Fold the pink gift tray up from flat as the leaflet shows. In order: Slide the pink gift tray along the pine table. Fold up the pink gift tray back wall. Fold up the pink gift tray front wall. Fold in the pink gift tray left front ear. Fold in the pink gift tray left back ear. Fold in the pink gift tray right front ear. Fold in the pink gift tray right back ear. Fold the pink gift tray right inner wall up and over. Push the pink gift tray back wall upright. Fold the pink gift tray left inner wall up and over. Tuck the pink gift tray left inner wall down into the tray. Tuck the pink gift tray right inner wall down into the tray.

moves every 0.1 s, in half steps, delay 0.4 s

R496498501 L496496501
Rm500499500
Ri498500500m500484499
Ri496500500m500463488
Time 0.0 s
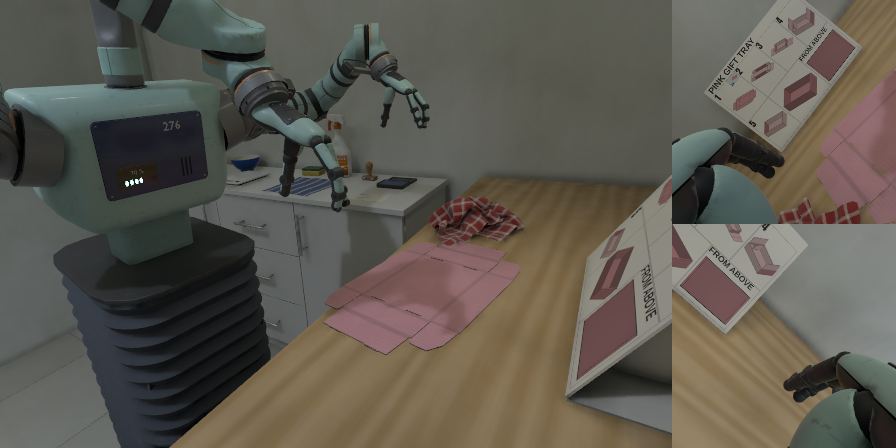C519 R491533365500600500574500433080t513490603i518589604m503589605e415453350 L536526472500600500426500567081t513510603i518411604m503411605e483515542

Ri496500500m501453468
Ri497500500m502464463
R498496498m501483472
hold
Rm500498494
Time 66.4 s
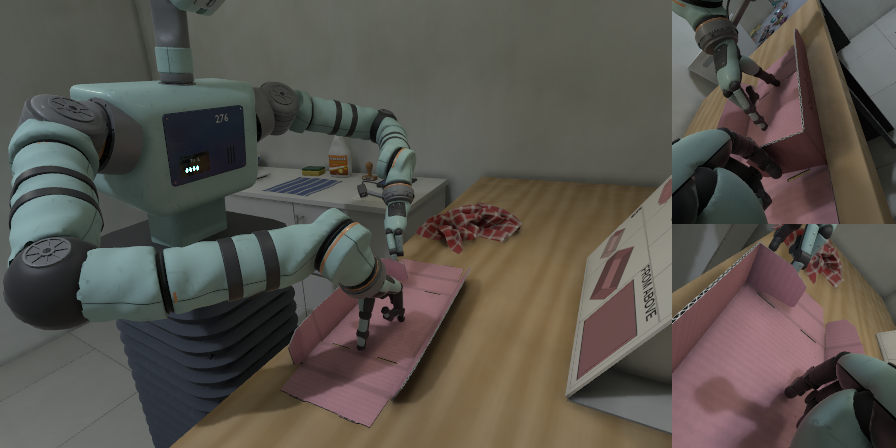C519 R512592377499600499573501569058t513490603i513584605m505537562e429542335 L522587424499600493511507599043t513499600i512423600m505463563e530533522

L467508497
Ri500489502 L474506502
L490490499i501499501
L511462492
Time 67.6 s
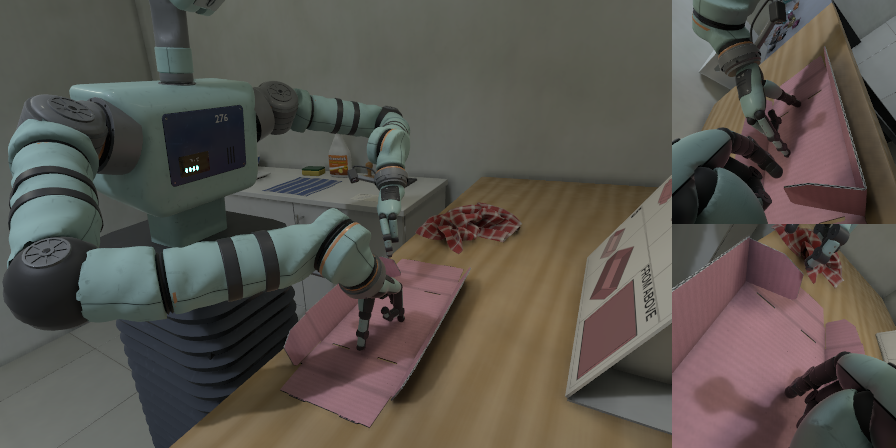C519 R512592377499600499573501568058t513490603i513585605m505537562e429542335 L524576419500600493506507600043t513499600i513423600m505463563e533529518

L576502495502494498500
L563514491500494498500
L553526490500494498500
L551530491500494498500
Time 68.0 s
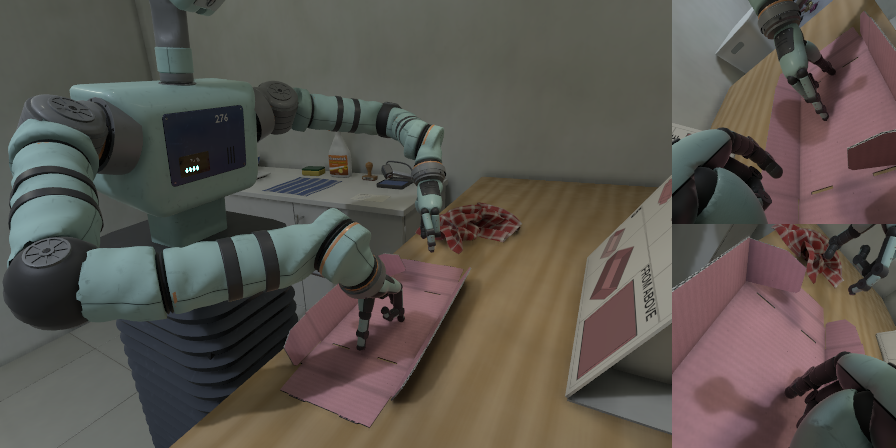C519 R512592377499600499573501569058t513490603i513584605m505537562e429542335 L543575419499600493502507600043t513499600i513423600m505463563e534527516

L539538492
L518556499
L490554512
L461526524
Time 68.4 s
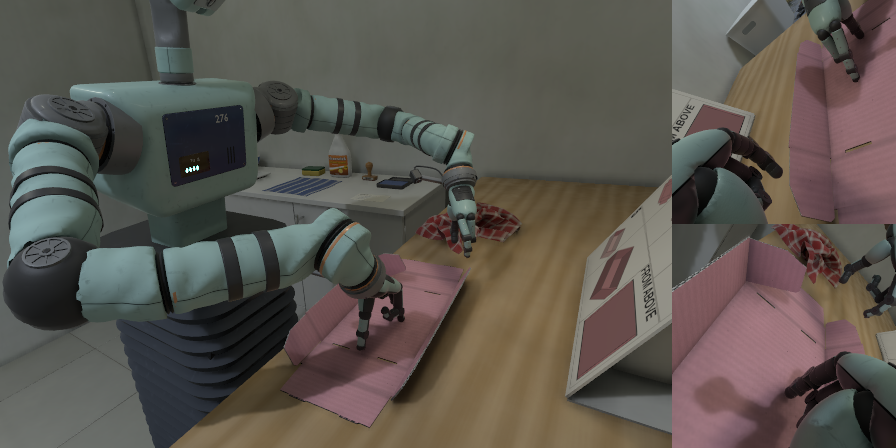C519 R512592377499600499573501569058t513490603i513584605m505537562e429542335 L557580417500600493498507600043t513499600i513423600m505463563e534531511

L443498524
L435480511
L436476491
L445480470
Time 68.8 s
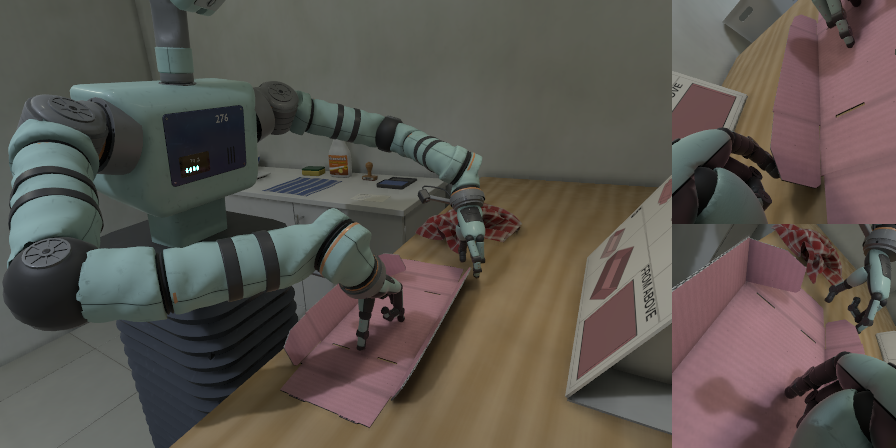C519 R512592377499600499573501569058t513490603i513584605m505537562e429542335 L556590419500600493497507600043t513499600i513423600m505463563e532536513

L455488458500500502500
L469496454
L481500452i500499500
L489506453
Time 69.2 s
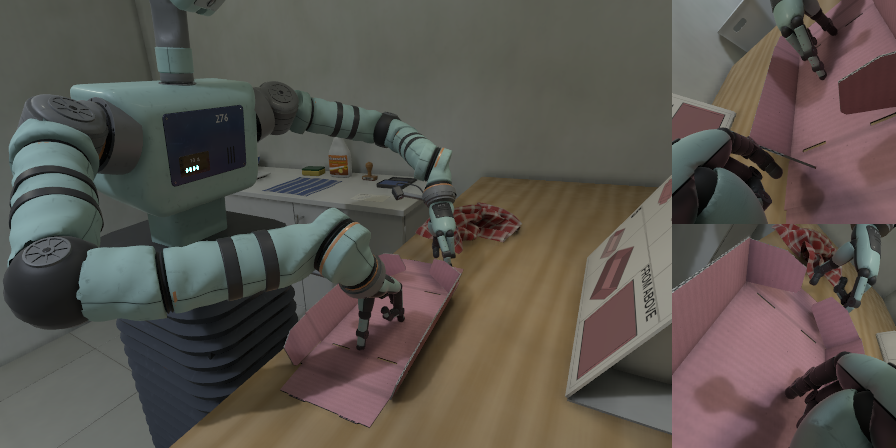C519 R512592377499600499573501568058t513490603i513584605m505537562e429542335 L543586418501600493497507600043t513499600i513423600m505463563e532534515

L496508456
L503510463
L510508472
L509508480
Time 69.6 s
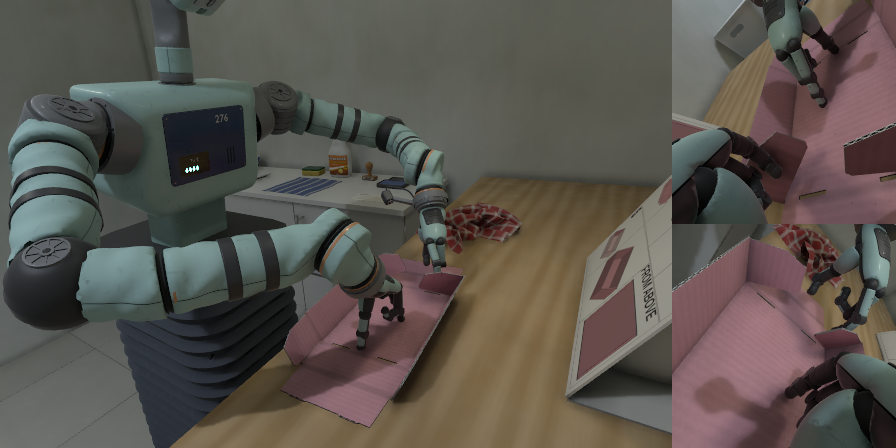C519 R512592377499600499573501569058t513490603i513584605m505537562e429542335 L539587408500600493497507600043t513499600i513423600m505463563e533537506

L501492492
L486460504
L474432516500496500500
L465416523500486500500
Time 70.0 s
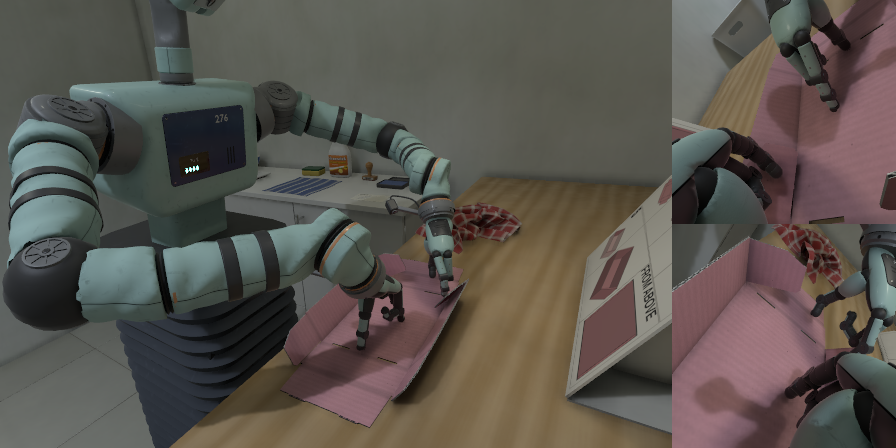C519 R512592377499600499573501569058t513490603i513584605m505537562e429542335 L540590402500600493497507600043t513499600i513423600m505463563e533539500

L469426523500484500500
L483460511
L496490501502498500500
hold
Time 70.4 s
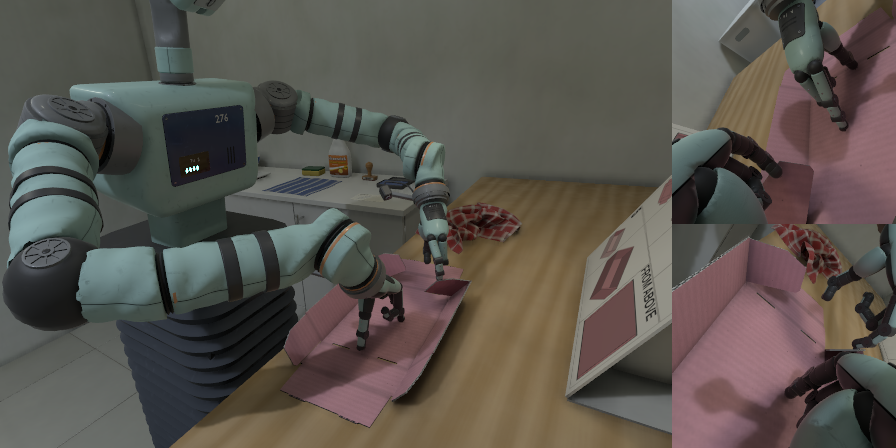C519 R512592377499600499573501569058t513490603i513584605m505537562e429542335 L535577404501600493492507599043t513499600i513422600m505463563e535532504

L498498500
hold
hold
hold
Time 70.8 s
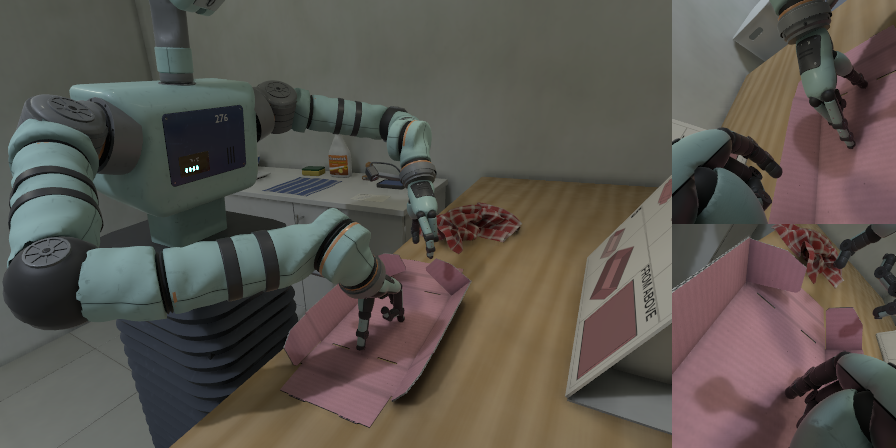C519 R512592377499600499573501569058t513490603i513584605m505537562e429542335 L534572406501600493488507599043t513499600i513422600m505463563e536529505

hold
hold
hold
hold
hold
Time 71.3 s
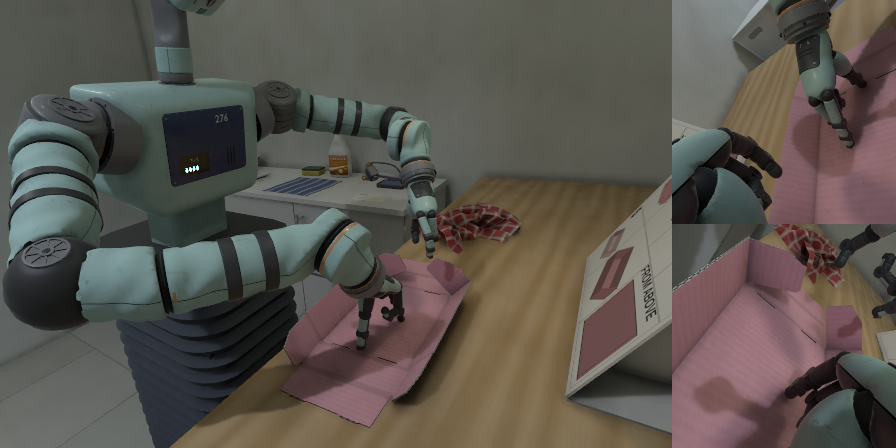C519 R512592377499600499573501569058t513490603i513584605m505537562e429542335 L534572406501600493488507599043t513499600i513422600m505463563e536529505

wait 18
L473492496507488503500t500502503i500497504
L449488493515476504500t499507505i500494505
L440486493519472503500t499511503i500492503
L443488494519472503500t502509501i500494500
L454502501515472504500t501505499i500496499
L465518507509472505500
L467524511507470505500
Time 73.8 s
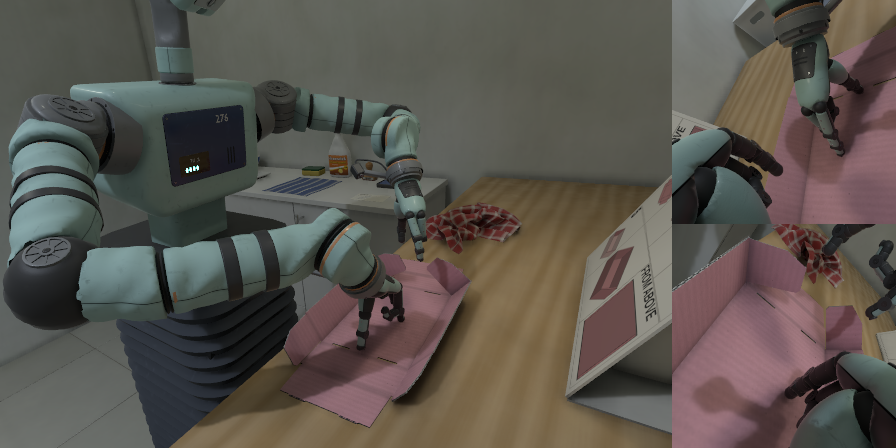C519 R512592377499600499573501569058t513490603i513584605m505537562e429542335 L525571405499600502474498597054t512506604i513415605m505463563e537527499

L469526511509470505500
L467526509509470505500
L469530509509472505500
L478550503509484505500
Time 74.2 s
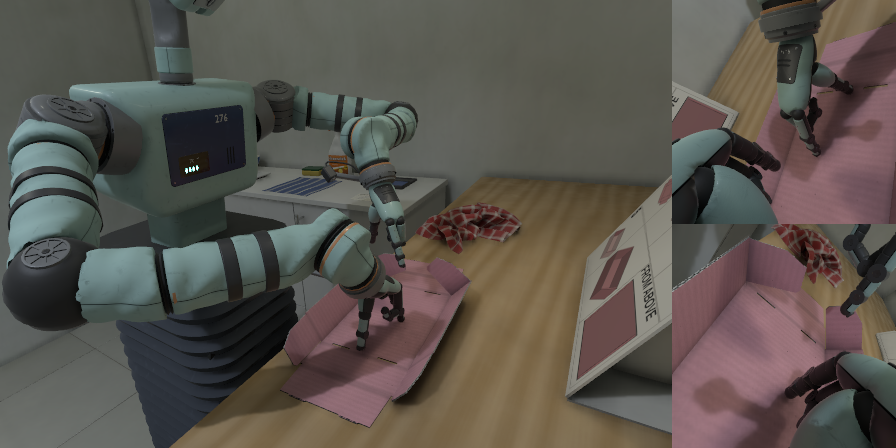C519 R512592377499600499573501569058t513490603i513584605m505537562e429542335 L516574407494599509453489588060t513510603i513411604m505463563e537527492

L490566497507496505500
L505546493505500503500
L518516487
L522502487505500503500
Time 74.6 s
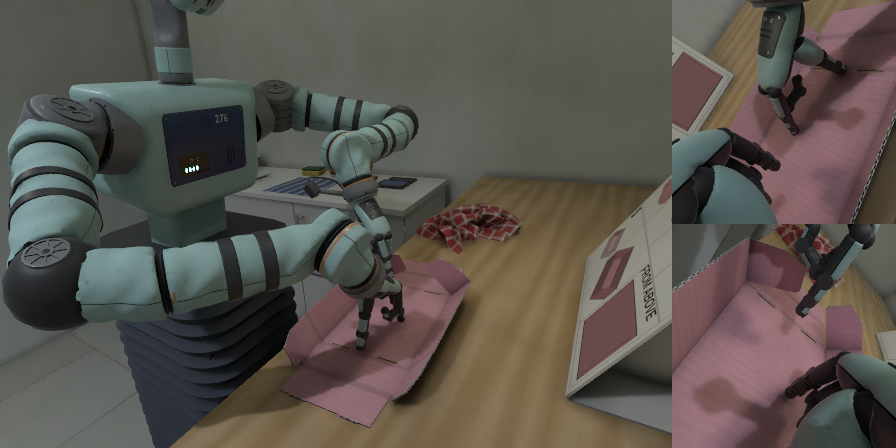C519 R512592377499600499573501569058t513490603i513584605m505537562e429542335 L510582408488598514439482577061t513511603i513411604m505463563e536530486

L520498487509500507500
L513502490509500507500
Ri501490502 L507504495509500507500t499497501
L504506497507500505500
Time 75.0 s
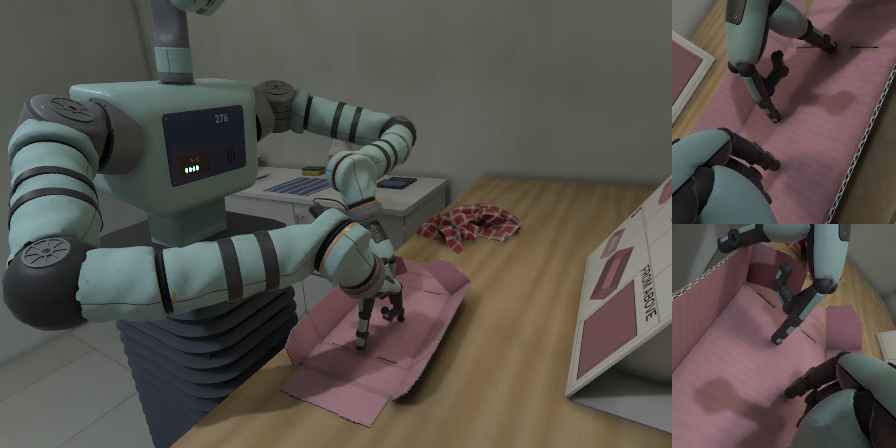C519 R512592377499600499573501569058t513490603i513584605m505537562e429542335 L513589406486597518439477576063t513513602i513411604m505463563e535533485

R495504497 L502512500505500503500t500497501
R493486497500494500500i501489502 L500512502505500503500t500497501
R490466497505488495500 Li501497499
R477454493505494495500i500504500 Lt501498501
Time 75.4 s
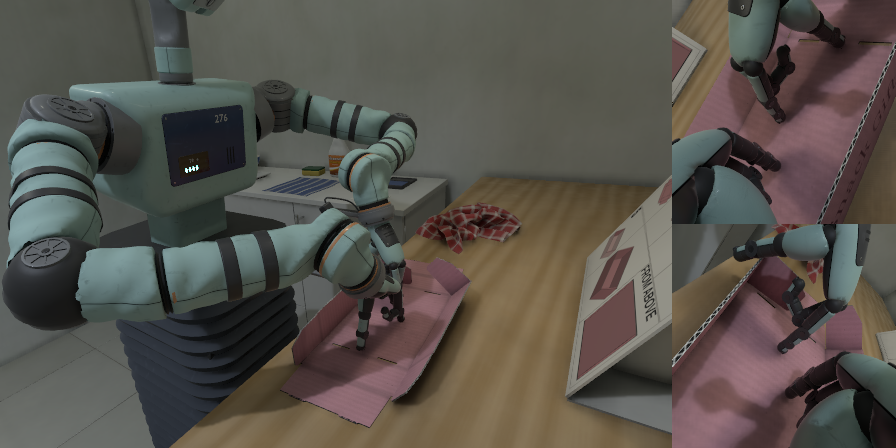C519 R512592377499600499573501568058t513490603i513585605m505537562e429542335 L514589405481595524440470574061t512511603i513413604m505463563e535532482

R460452490504506497500i499512498
R452452489504510497500i499512497 Li501495498
R448456487504510497500i500508498
R432472480502512500500 Li501495498
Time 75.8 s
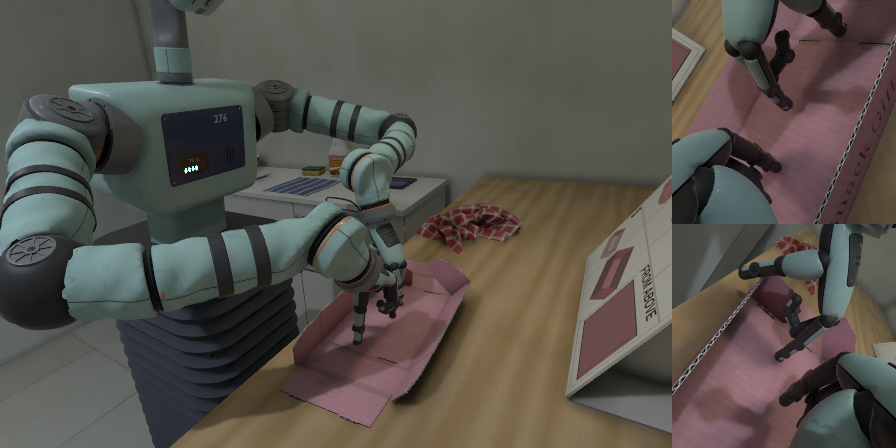C519 R509586376502600502570497572054t513490603i514576607m505537562e425540332 L515589405481595523441470575060t512511603i513414605m505463563e535532482

R417488470502512500500i500503499 Li501495498
R408496465502512500500
R406498463502512500500
R406498465502512502500 Lt501497501i501497499
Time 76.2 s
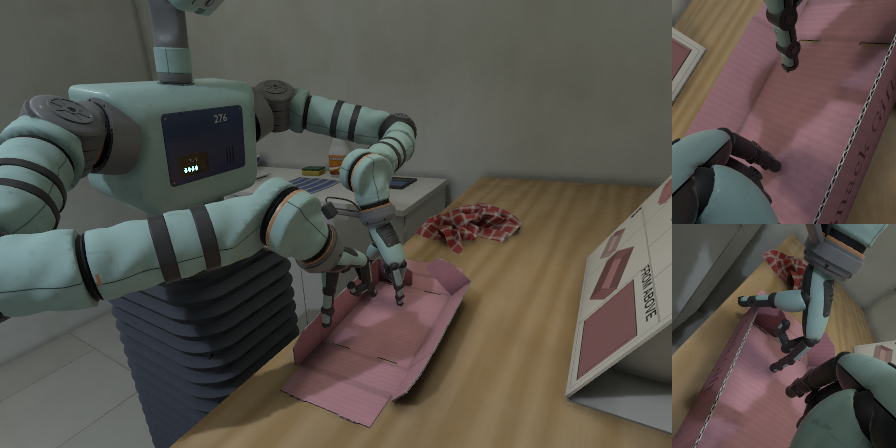C519 R496578372505600503575495565060t513490603i513588604m505537562e412534326 L515589405481595523441470575060t513511603i513413604m505463563e535532482

R413498468502510502500 Li501499500
R447498481 Li501500500
R483498494 Li501502501
Li502504501
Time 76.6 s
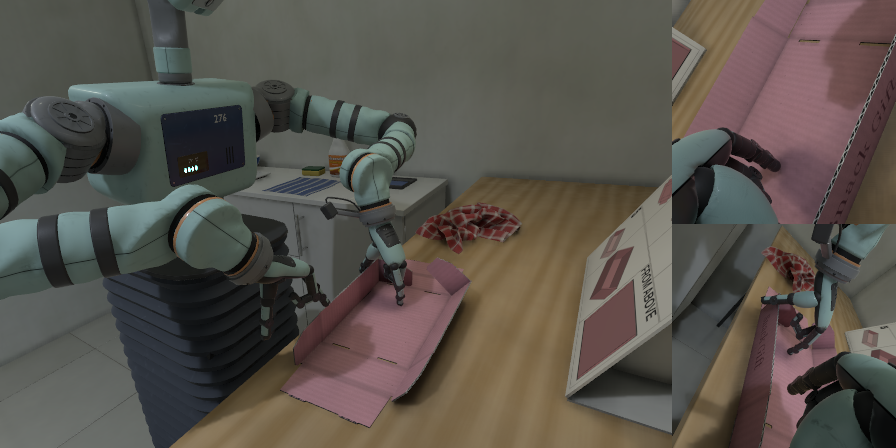C519 R476577364506600503581493558060t513490603i513589604m505537562e388527323 L515589405481595524441470574060t513511603i513413603m505463563e535532482

Li502505502
R500498502500502500500 Li501506502
Li501508502
Li501509502
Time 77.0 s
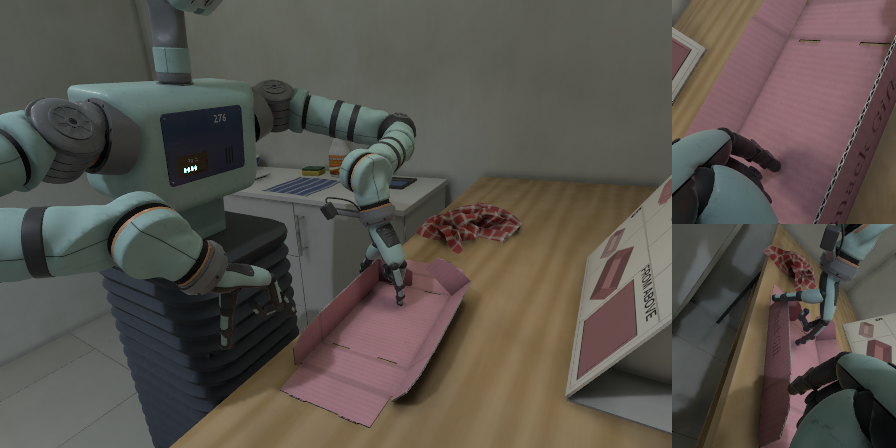C519 R469577362506600504582493556060t513490603i513589604m505537562e380523323 L515589405481595524440470574060t513511603i513413604m505463563e535532482

Li502510503
Lt500496501i502511503
Lt500495501i502511503
hold
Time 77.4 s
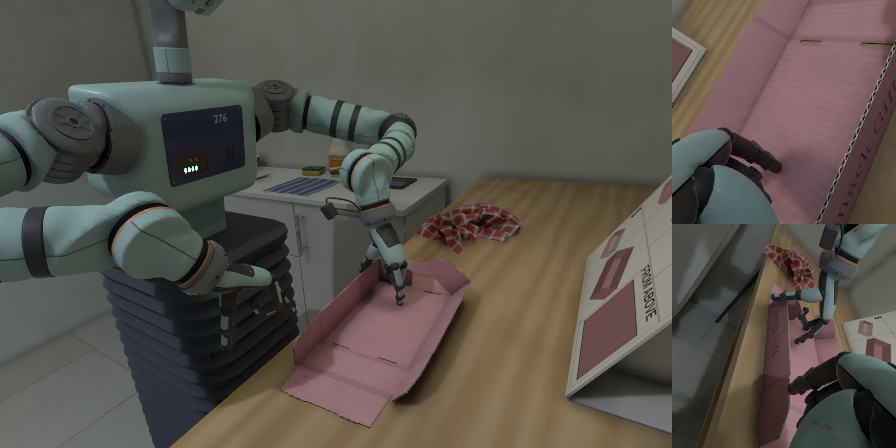C519 R469577362506600504583493555060t513490603i513589604m505537562e380523324 L515589405481595523440470574060t513512603i513415604m505463563e535532482

R500508498t500508501i500496502 L495514507505500503500
R497528494t500509499i500491499 L495514507502500500500t499496501
R495544495i500489496 L495514507502500498500
R497550496t500506495 L495514507
R509542493t500507500i500495501 Lt499495500
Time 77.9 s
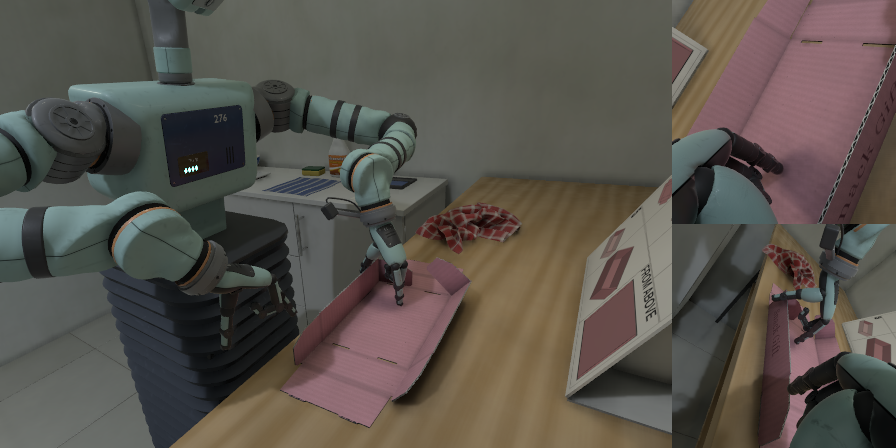C519 R469577362506600504583493555060t513490603i513589604m505537562e380523324 L515589404482596523440471574058t514510603i513416605m505463563e535532482

R532522481t500500499i500501499
R551504478t498500499i500501499 Lt499497500
R563496489t498499497
R566494507t500500498 Li501509501
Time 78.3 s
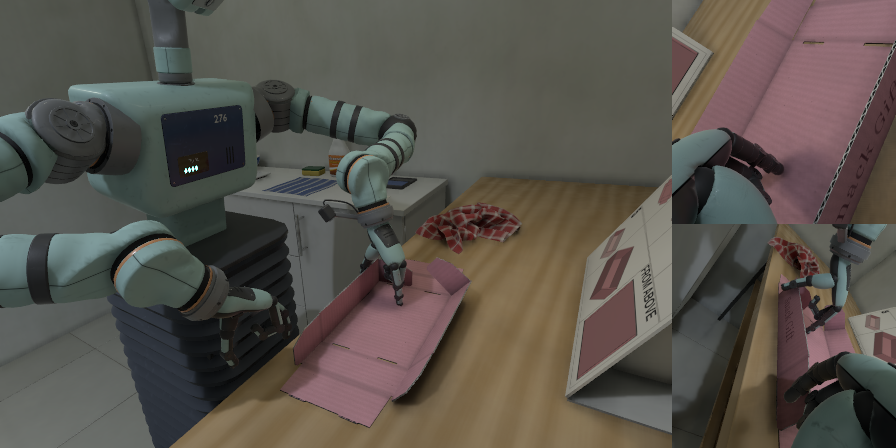C519 R469587360506600504583493555043t513501601i513577601m505537562e380530325 L515589404484596521439474575057t513509603i513416605m505463563e535533483

R559494528 Li501508501
R546496540i499501499
R531496546 Lt500499500
R517496548 Li501509502
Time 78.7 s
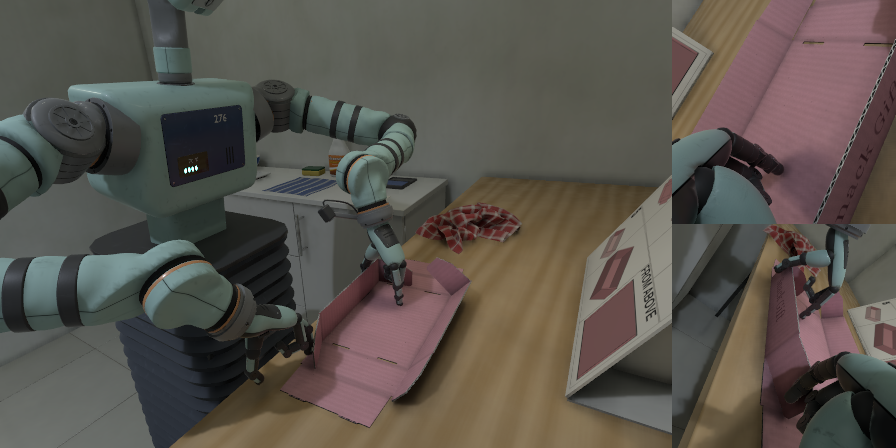C519 R480589357506600504583493556042t511502600i513577601m505537562e392535325 L515589404484597521439474575054t513506603i513416605m505463563e535533482

R507498549
R499498547 Li502510502
R493498537
R490498528i501500500
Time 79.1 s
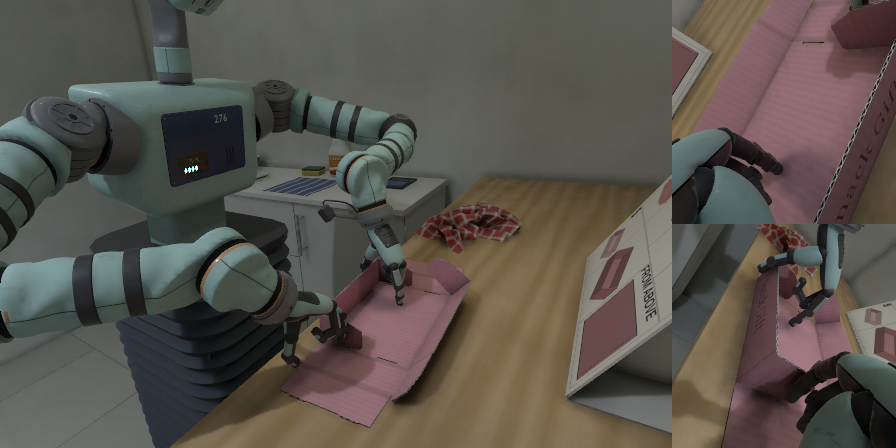C519 R489589365506600504583493555042t513502600i512577600m505537562e401539326 L515589404484597521439474575054t513506603i513416605m505463563e535533482

R489498520
R496486511 Li501510502
R504462499
R512442486m501500500
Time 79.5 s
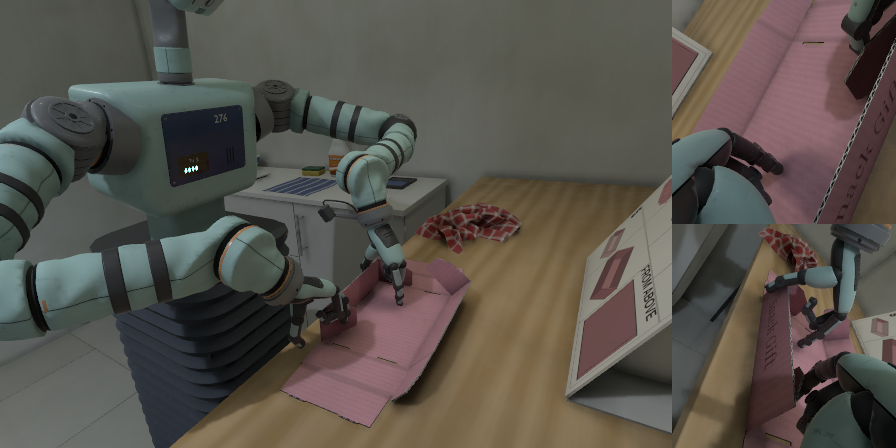C519 R489589374506600504583493555043t513502600i512578600m505537562e402541327 L515589404484597521439474575054t513506603i513416605m505463563e535533483

R518434469500504500500
R521448452500508500500
R530474439500508500500
R537492432500506500500
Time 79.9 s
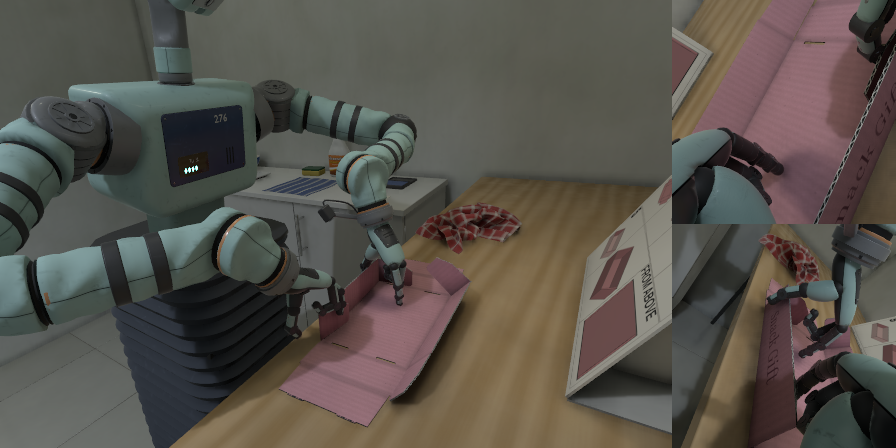C519 R488584375506600504583493555043t513502600i513578600m505537563e403536325 L515589404484597521439474575054t513506603i513417605m505463563e535533483

R538500430500506500500
R538500430500506500500
R538498430498506500500
R537506434498506500500
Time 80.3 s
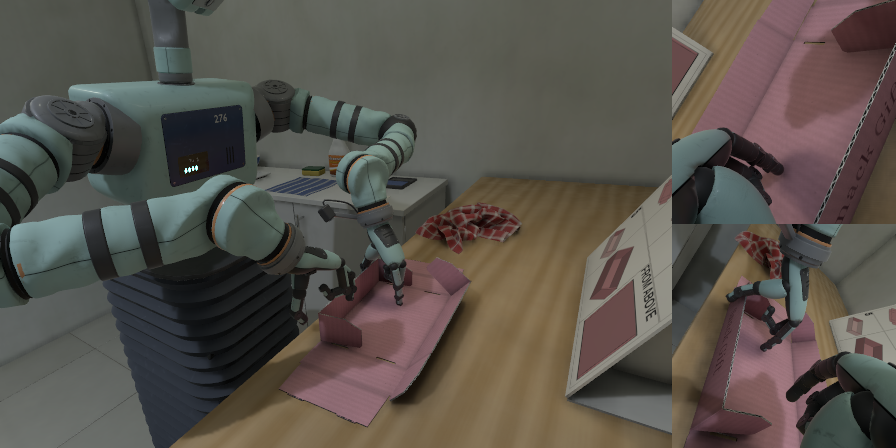C519 R494575363506600504586493551043t513502600i513578600m506537563e404531324 L515589404484597521439474575054t513506603i513417605m505463563e535533483

R537520446498506498500
R536528454498506498500
R534532459498506500500
R526540468498504500500
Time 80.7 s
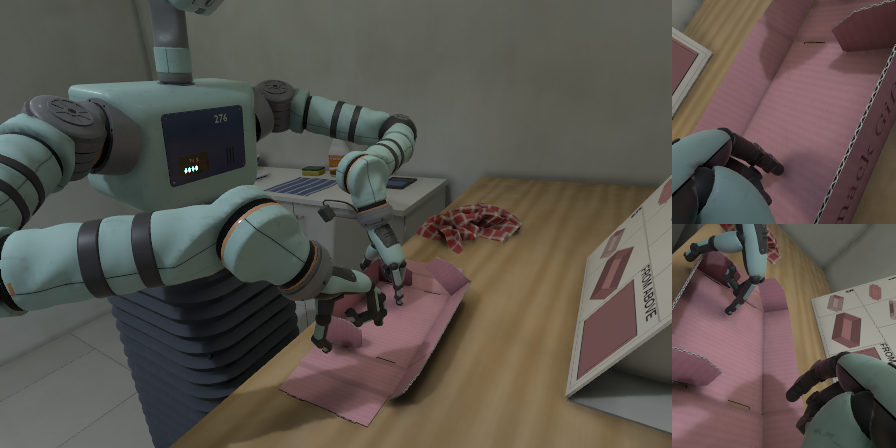C519 R503576347506600504588493548043t513502600i513578600m506537563e409532325 L515589404484597521439474575054t513506603i513417605m505463563e535533483

R510554482
R486550502
R463522524 Lt500500499
R455494539
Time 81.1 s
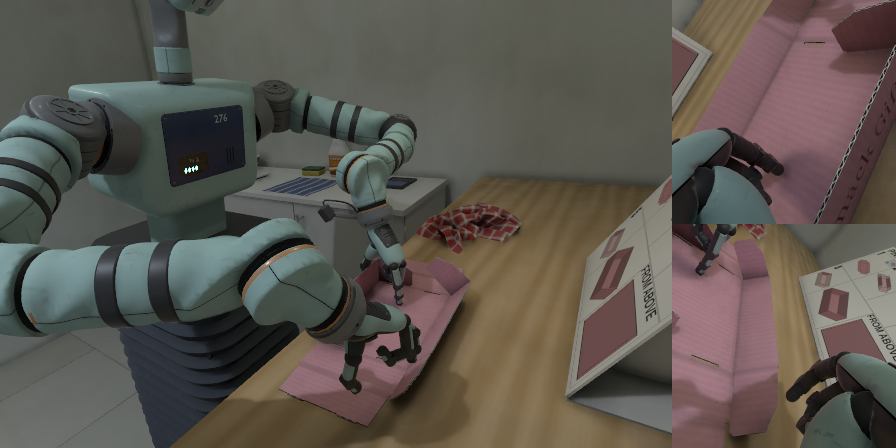C519 R510582337506600504589493544043t513502600i513578600m506537563e416536328 L515589404484597521439474575054t513506603i513417605m505463563e535533483

R465476550i500500501
R482470557 Lt501500500
R501474563i500500501
R517484560
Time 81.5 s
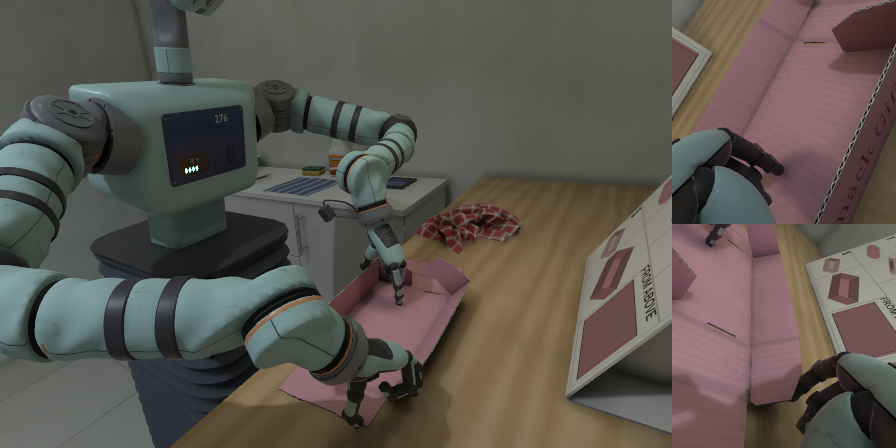C519 R506590339506600503590493544043t513502600i513578600m506537563e410539327 L515589404484597521439474575054t514506603i513417605m505463563e535533483

R526494553
R531502546
R538510539 Lt501499500
R541516528i500500499
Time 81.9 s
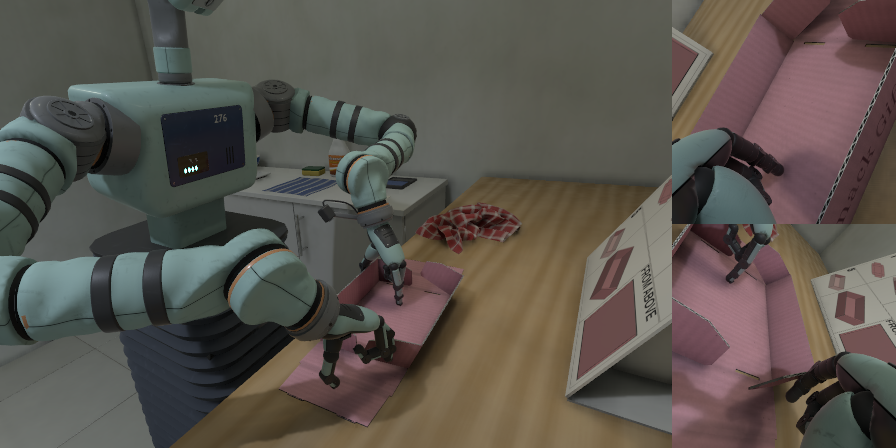C519 R503585351507600503590493544043t513502600i513577601m506537563e410537326 L515589404484597521439474575054t514507602i513417605m505463563e535533483

R535518519
R530516510 Lt501500500
R521514503
R508498503
